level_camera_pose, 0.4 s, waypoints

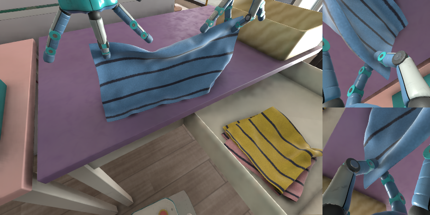R 184 141 387, -1 100 2, -41 -2 91, 0, tips 0 -5 121, 93 0 111, 0 8 121, -94 0 111. L -110 140 260, -1 100 2, 41 3 -91, 0, tips 0 5 122, 92 0 112, 0 -8 122, -93 0 111. Base. Head -22 50. Camera 1069, 0 77 64, 100 0 0
R546535347499600502459498591000t500500500i500500500m500500500r500500500 L472535315499600502541503409000t500500500i500500500m500500500r500500500 B500500500 E500500

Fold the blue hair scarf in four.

R540526352498600504457495590000t500507496i502500498m500490495r498500499 L467525318497600505543506410000t500493496i502500499m500510494
